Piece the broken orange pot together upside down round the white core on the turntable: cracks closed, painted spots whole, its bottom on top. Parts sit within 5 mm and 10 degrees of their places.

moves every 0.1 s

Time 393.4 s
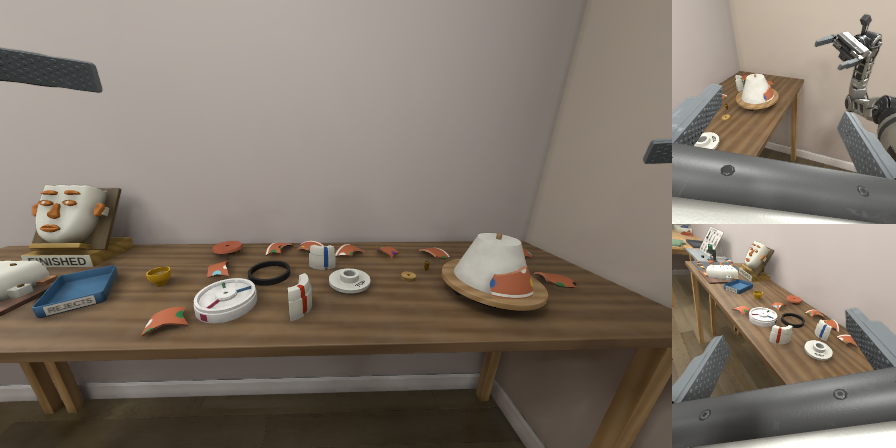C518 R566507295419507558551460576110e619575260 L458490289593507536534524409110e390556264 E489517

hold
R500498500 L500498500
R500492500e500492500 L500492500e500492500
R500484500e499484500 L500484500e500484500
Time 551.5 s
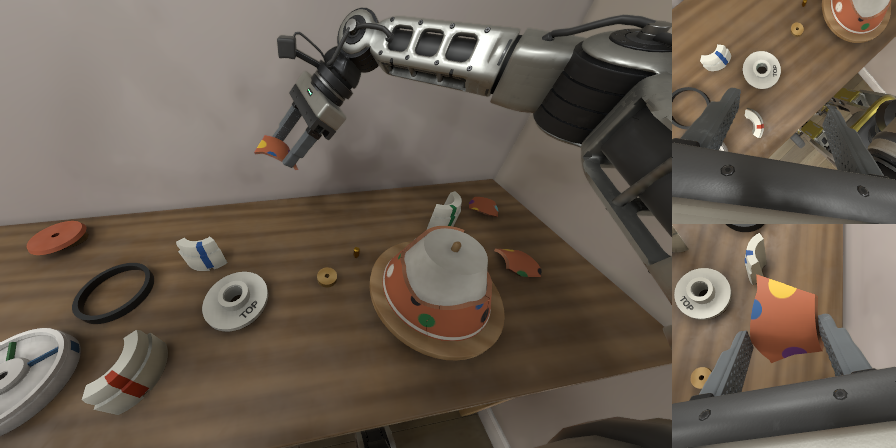C544 R475553352434574490461478590063e567517313 L439509273537585538571500429079e375519239 E490544

R500500500535461506500
R500500500535461505500
R500500500532464505500
R500501500520477503500
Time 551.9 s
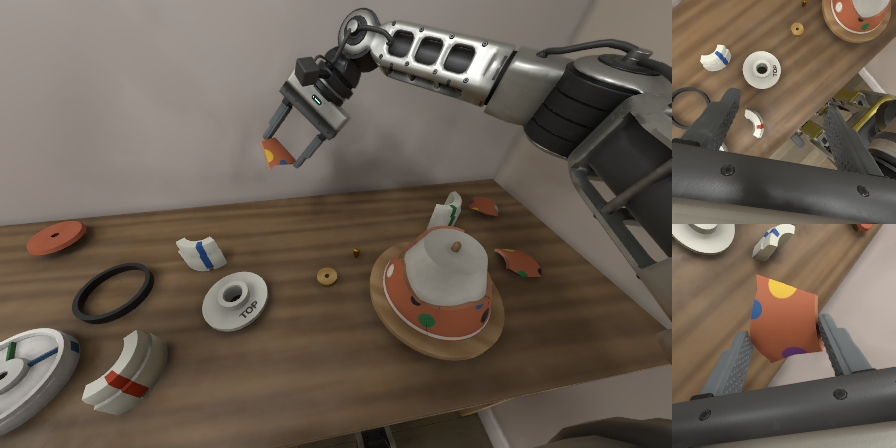C544 R475553352434574490426438526063e567521313 L439509273537585538571500429079e375519239 E490544

R500500500
hold
R500500500500500500500
R500500500
B499500499
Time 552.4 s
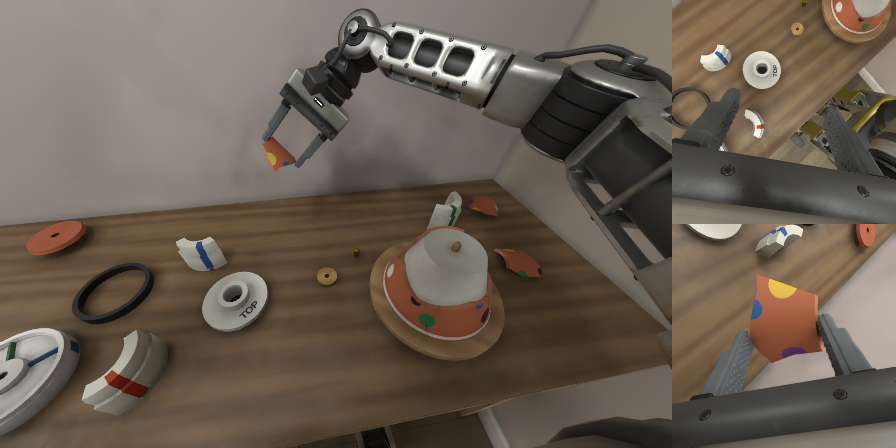C544 R475553352434574490425436516063e567522313 L439509273537585538571500429079e375519239 E490544

B498500494
B495500485
B492500475
B488500464
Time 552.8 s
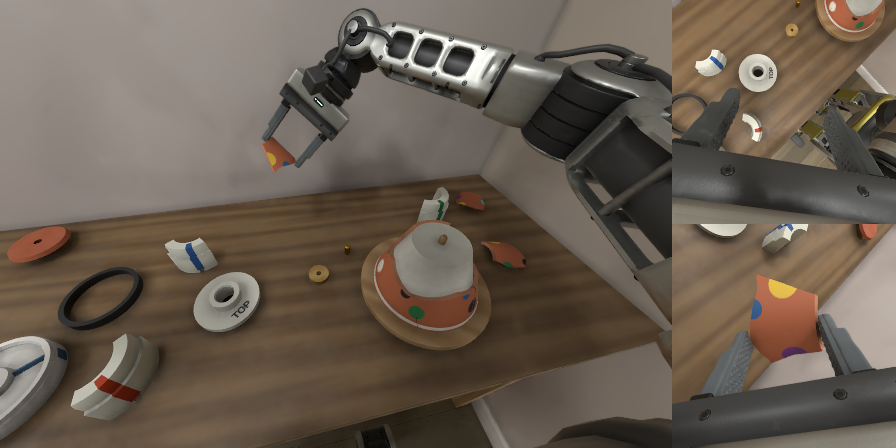C545 R475553352434574490425436516063e566522315 L439509273537585538571500429079e374519238 E490544

R502499500 L501500500 B485501454
B482501446
B480501438
B478501432
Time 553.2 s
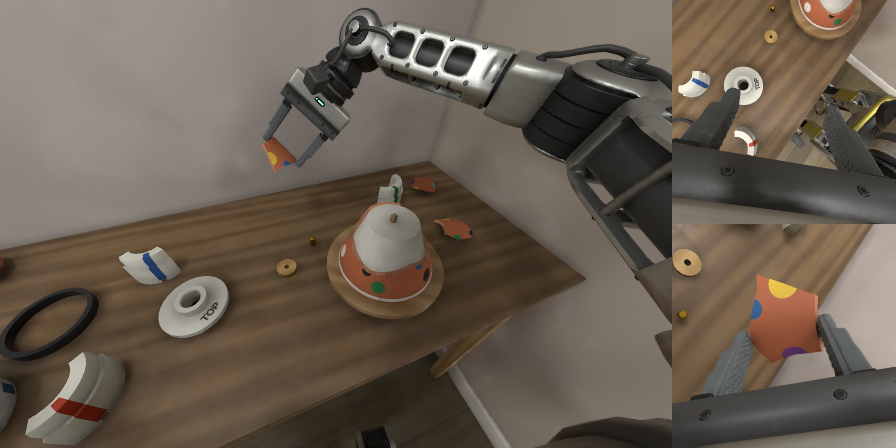C544 R475553352434574490425436516063e565522316 L439509273537585538571500429079e374519237 E490544

R501500500 B476502427
B475502424
B475502421
B475502420
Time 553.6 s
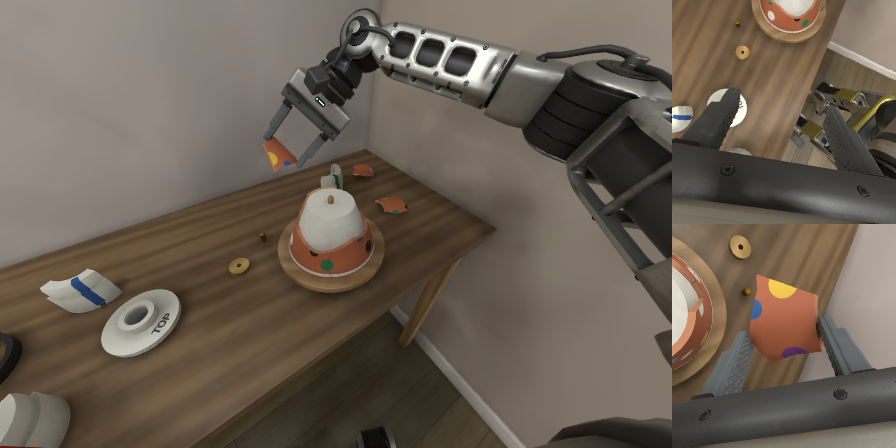C544 R475553353434574490425435516063e564522317 L439509273537585538571500429079e374519236 E490544

B475502421
L500500500 B475502424
B476501428
B478501434
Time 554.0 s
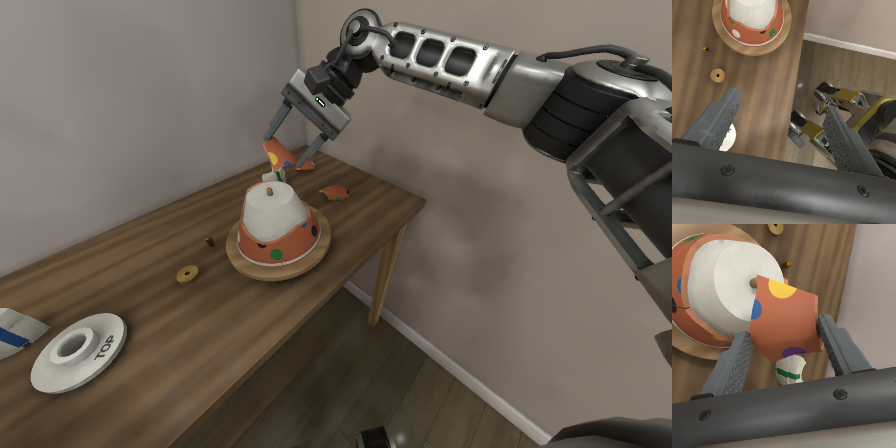C544 R475553353434574490425435516063e565522316 L439509273537585538571500429079e374519237 E490544

B481501440
R499500500 B483501448
L499500500 B486501456
R499500500 B489501466
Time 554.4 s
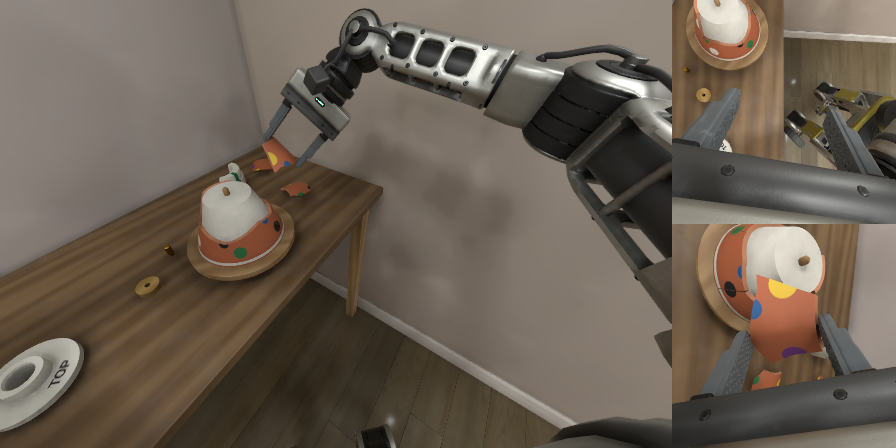C544 R475553353434574490425435516063e566522315 L439509273537585538571500429079e374519238 E490544

R499500500 B493500476
L499500500 B496500487
R499500500e499496500 L499500499
L499500499
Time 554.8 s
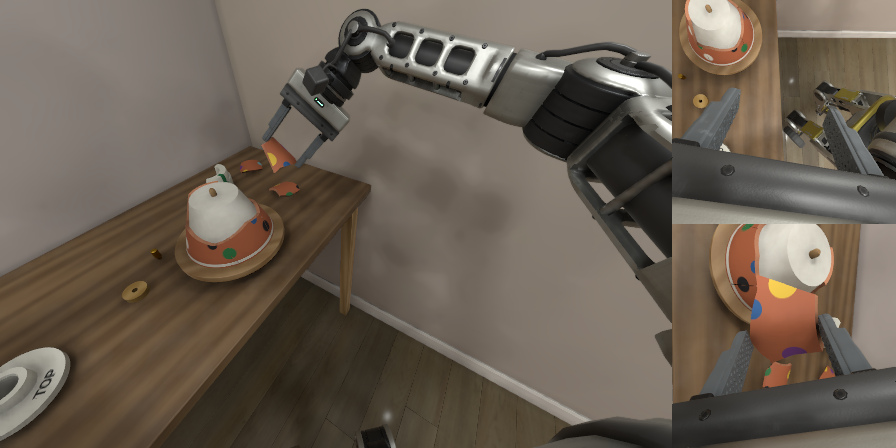C544 R475553352434574490425436516063e567521313 L439509273537585538571500429079e375519239 E490544

hold
hold
hold
hold
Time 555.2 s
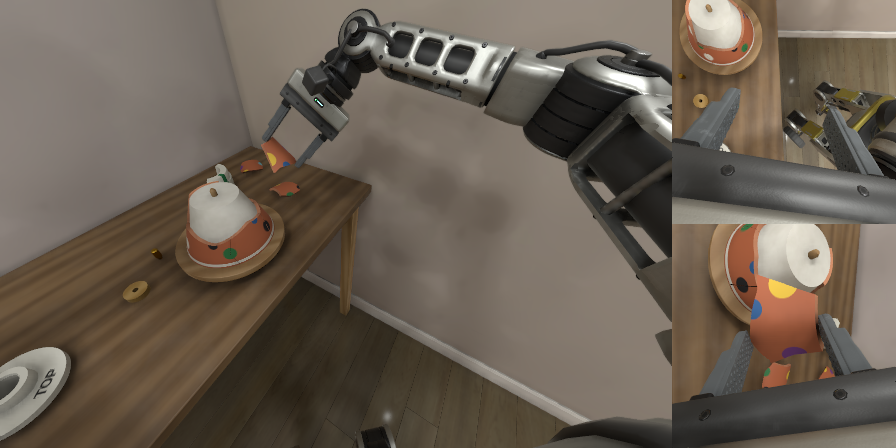C544 R475553352434574490425436516063e567521313 L439509273537585538571500429079e375519239 E490544

R497505498501499502500
R494510496502498505500
R494511495502498506500
R495508495502498506500
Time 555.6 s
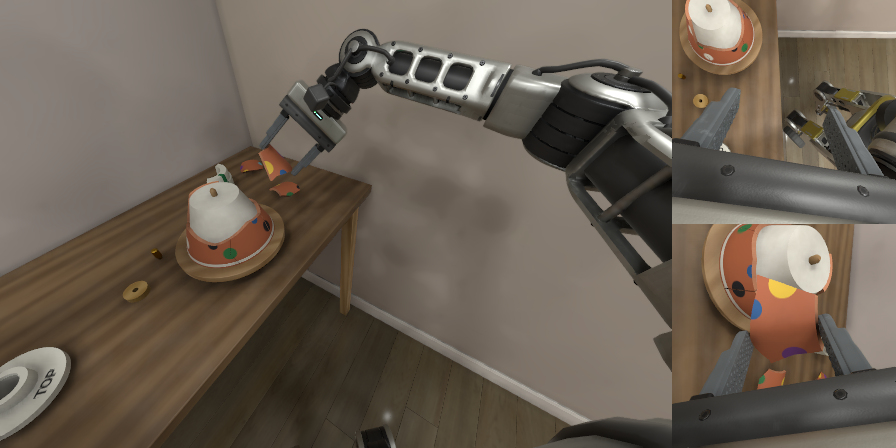C544 R473557351429570490429430513063e569525313 L439509273537585538571500429079e375519239 E490544

R495509494503497507500
R494512493503496509500
R492516491504496511500
R489518490505495512500
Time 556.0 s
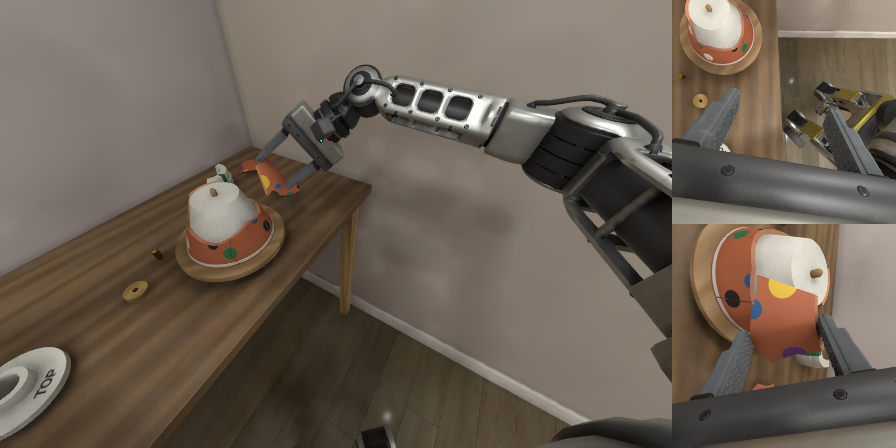C544 R470562347421560489439421504063e573532313 L439509273537585538571500429079e375519239 E490544

R486522490505494513500
R485523491505494513500
R485522492504496511500
R486518493503497509500
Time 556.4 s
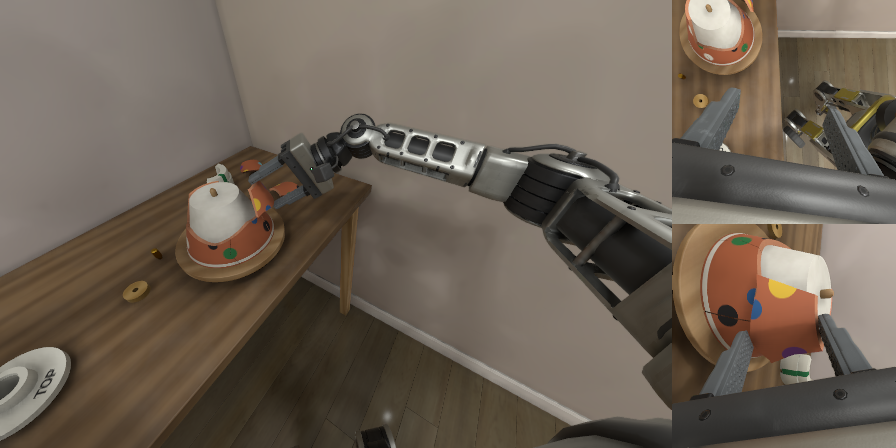C544 R463572344412546487454411495063e572546312 L439509273537585538571500429079e375519239 E490544

R492511496
R498504499
hold
R500500500500500500500
hold
R499500500
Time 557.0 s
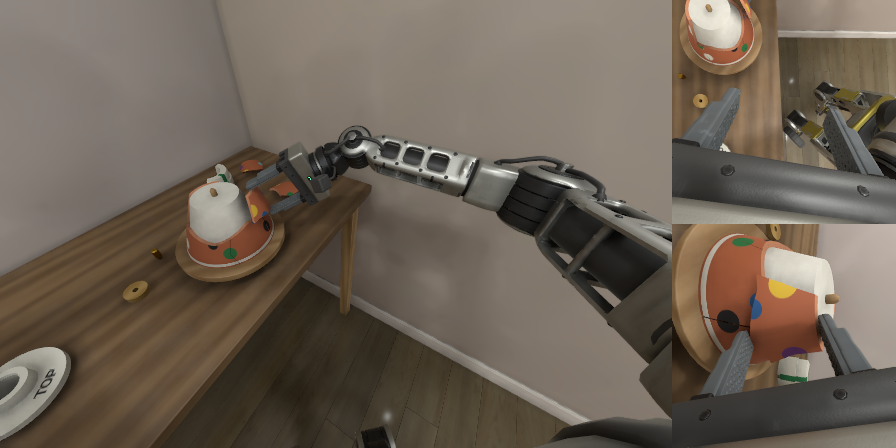C544 R462574343411544486457410494063e571549311 L439509273537585538571500429079e375519239 E490544

R494502500
R489505500501500500500
R488506499
R490504500
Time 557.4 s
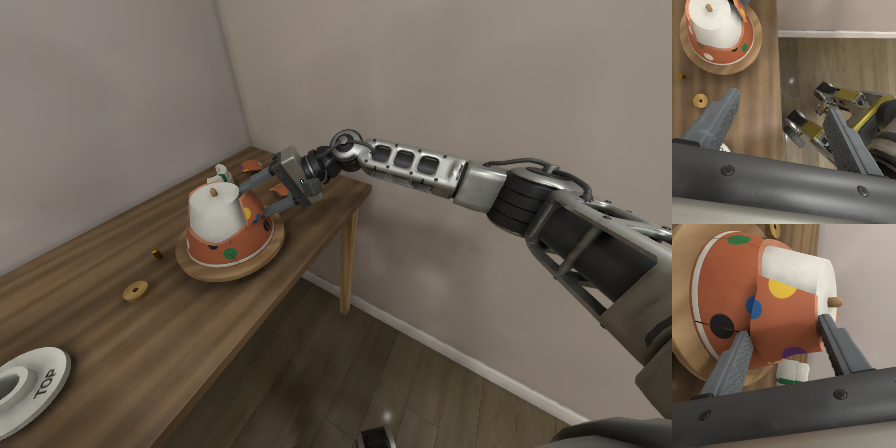C544 R458575343411544487457410493063e568550311 L439510273537585538571500429079e375519239 E490544

R493503500
R496502500
R498501500
hold
hold
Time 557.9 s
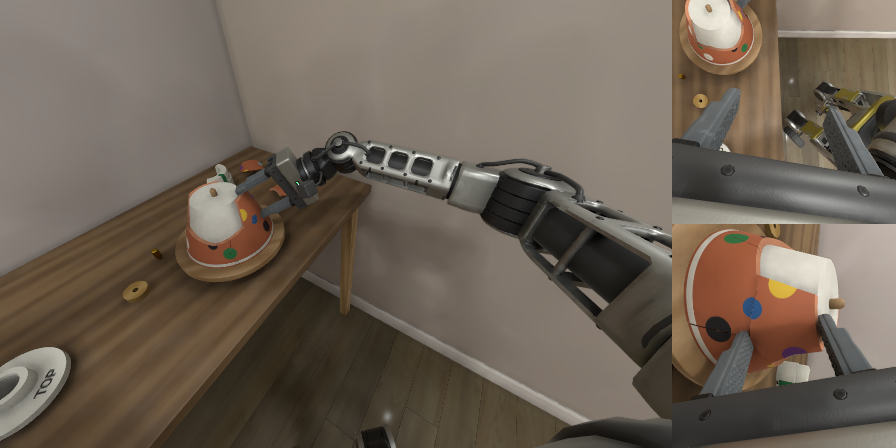C544 R456576343411544487456410493063e566551312 L439509273537585538571500429079e375519239 E490544

R499501500500500500510
R499501500500500500508
hold
hold
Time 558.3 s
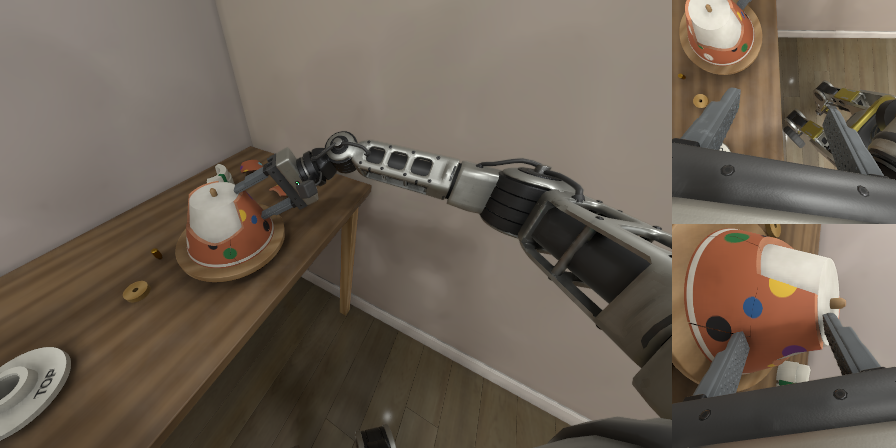C544 R456577343411544487456410493071e566551312 L439509273537585538571500429079e375519239 E490544

R500500499
R504498499
R508497500
R510496501
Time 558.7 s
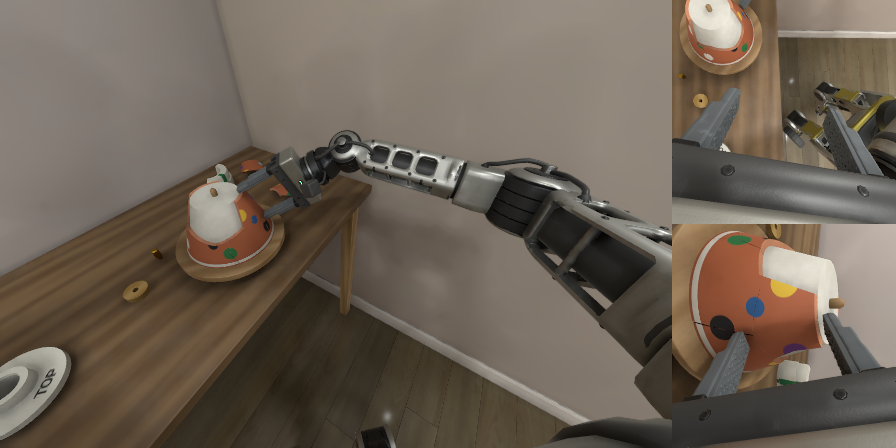C544 R458576343411544487456410493071e567550311 L439509273537585538571500429079e375519239 E490544

R508495500
R503493498499503504500
R500492496499507508500e514504496
R499492495499509510500
